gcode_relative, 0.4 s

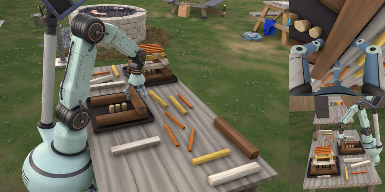R 367 90 78, 0 0 -100, 97 -26 0, 76, tips 0 -47 147, 39 23 146, -40 23 146. Base. Camera -246 -858 763, 49 70 -52, 82 -57 2

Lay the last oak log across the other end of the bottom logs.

G91 G1 X0.1 Y-15.9 Z39.0 A0.0 B0.0 C-1.2 S82.0
M100 (thumb) 0.0 -3.3 0.0
M100 (index) 3.3 1.1 1.0
M100 (middle) -2.6 0.9 1.0
